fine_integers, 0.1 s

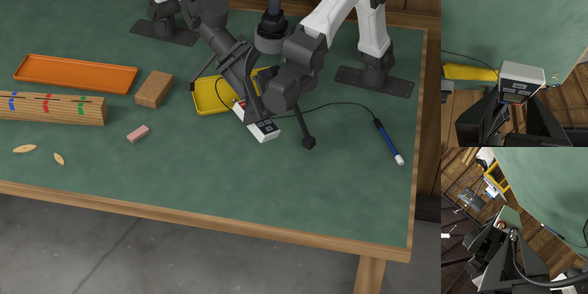R 360 54 131, 49 83 -27, -57 7 -82, 14. L 409 109 117, -14 -71 -69, 86 -43 28, 55. Camera 1505 527 1250, -63 -29 -72, -39 92 -4
36028,5370,13065,-15795,9551,73,1379,40922,10868,11653,21397,11547,-6629,5452

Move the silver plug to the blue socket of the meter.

36028,5360,13060,-13491,12773,3061,371,40922,10868,11653,21397,11547,-6629,4440
